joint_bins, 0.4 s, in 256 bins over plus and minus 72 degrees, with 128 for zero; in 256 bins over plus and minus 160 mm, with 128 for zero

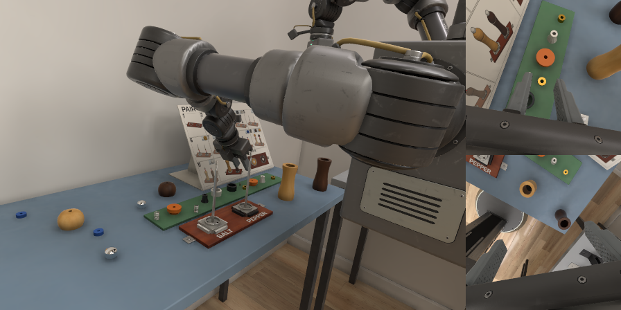R joints 151 28 -123 109 -74 50 -63, 439 -238 384, 0 0 -100, 71 -71 0, 110. L joints 96 12 -112 89 -29 9 -90, 563 -77 99, 7 -64 -77, -99 -12 1, 32. Torso joints 728. Camera -19 605 392, 65 -71 -28, -72 -69 9

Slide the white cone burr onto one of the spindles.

128 128 128 128 128 128 128 255 122 110 128 110 128 129 127 73 128
